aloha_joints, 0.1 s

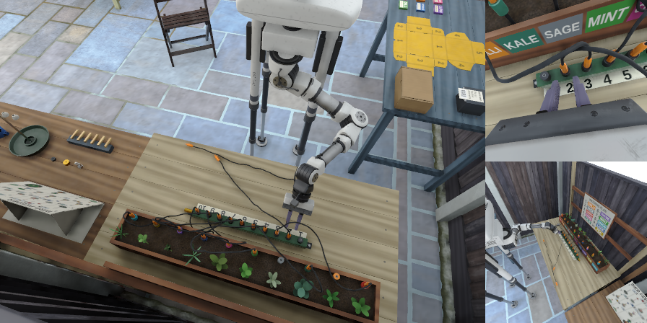R joints -86 69 91 117 -50 -63 -32, 774 179 75, 65 -2 -76, -2 -100 1, 26. Torso joints 652. Base. Camera 1146 114 1151, -48 -16 -86, -29 96 -2
[-1.493, 1.198, 1.583, 2.034, -0.879, -1.097, -0.560, 0.24, 0.652, 0.000, 0.000, 0.000]

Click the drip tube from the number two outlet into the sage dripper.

[-1.565, 1.242, 1.572, 2.130, -1.022, -1.172, -0.564, 0.24, 0.652, 0.000, 0.000, 0.000]
